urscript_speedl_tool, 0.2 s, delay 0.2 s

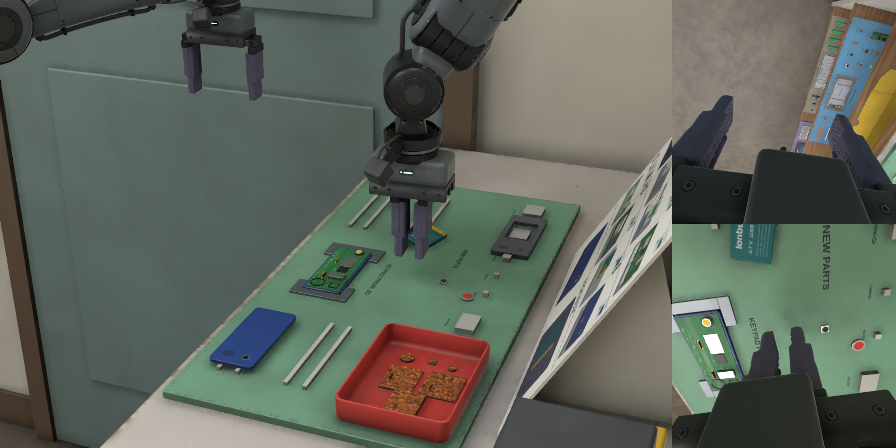R 83 610 1207, 0 100 0, 94 0 -33, 15. L -182 535 1612, 0 100 0, 93 0 -37, 94. Base. Camera 661, -1 43 90, 100 2 0

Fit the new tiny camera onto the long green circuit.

speedl(in_tool([-0.009, 0.037, 0.006, 0.00, 0.00, -0.03]), a=5) # right
rq_move(214) # right
speedl(in_tool([0.000, 0.000, 0.000, 0.00, 0.00, 0.00]), a=5) # left
rq_move(0) # left
set_base([0.000, 0.000, 0.00])
